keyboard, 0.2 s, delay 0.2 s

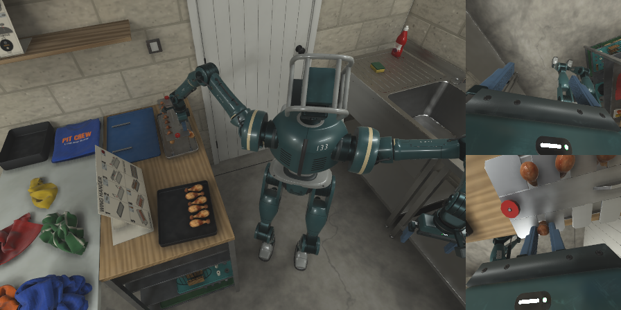R -337 1017 1173, 0 100 -1, -32 1 95, 23. L 546 827 363, 0 100 0, -95 0 31, 110. Base. Camera 1998, -4 73 68, 100 6 0

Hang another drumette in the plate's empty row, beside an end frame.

R> f4 x1
